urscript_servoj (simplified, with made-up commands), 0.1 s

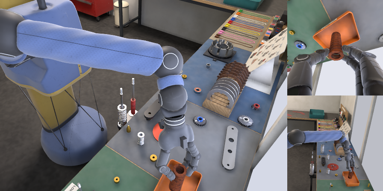R joints 127 22 -133 71 -69 19 76, 1019 -309 142, 32 -20 -93, 52 85 0, 33, tips 0 -27 176, 15 29 177, -15 27 178. Torso joints 459. Base. Camera 1088 -664 782, -38 63 -68, 84 54 3
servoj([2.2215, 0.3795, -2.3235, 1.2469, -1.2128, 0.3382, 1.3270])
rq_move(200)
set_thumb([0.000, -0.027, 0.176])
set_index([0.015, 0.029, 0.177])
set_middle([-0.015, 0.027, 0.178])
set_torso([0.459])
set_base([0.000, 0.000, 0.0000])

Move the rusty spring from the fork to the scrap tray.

servoj([2.2111, 0.3851, -2.3184, 1.2569, -1.2093, 0.3242, 1.3411])
rq_move(225)
set_thumb([0.000, -0.006, 0.167])
set_index([0.015, 0.011, 0.172])
set_middle([-0.015, 0.008, 0.172])
set_base([0.000, 0.000, 0.0002])
